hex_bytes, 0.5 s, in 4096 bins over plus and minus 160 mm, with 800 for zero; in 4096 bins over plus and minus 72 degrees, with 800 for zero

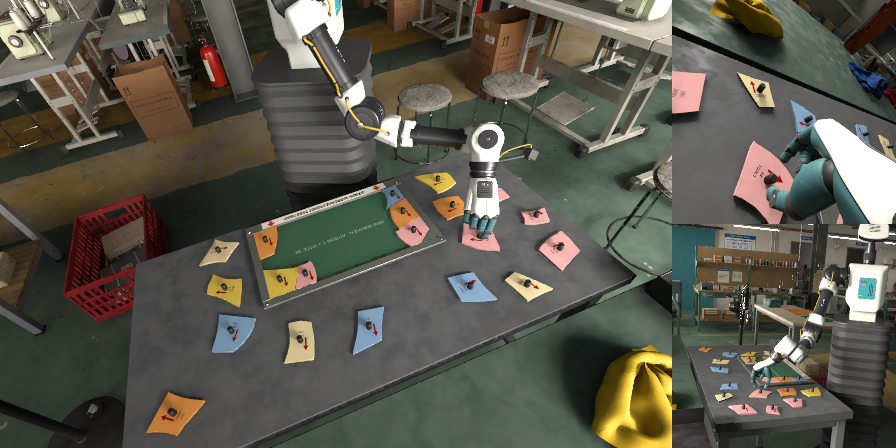R 290 694 599, 0 100 0, -17 0 -98, 20, tips 15 23 124, 15 71 125, 6 43 74, -10 40 66, -21 39 60. Base. Camera 737, -9 72 69, 99 13 0

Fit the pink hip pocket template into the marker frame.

7F37F78A87F57F9802DC07FE8368008047CE801800800800800800800800800800800800800
